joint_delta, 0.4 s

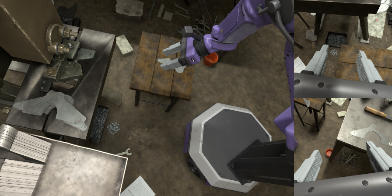R joints 156 27 -48 92 73 -86 50, 449 -521 884, 47 53 -71, 88 -32 35, 94. L joints 131 2 21 118 62 69 122, 484 253 720, 41 60 -69, 70 -69 -18, 60. Torso joints 578. Camera 260 554 1339, 21 -24 -95, -56 -82 8

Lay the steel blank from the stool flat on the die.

R499501500500500500499500 L439493641371655554500500
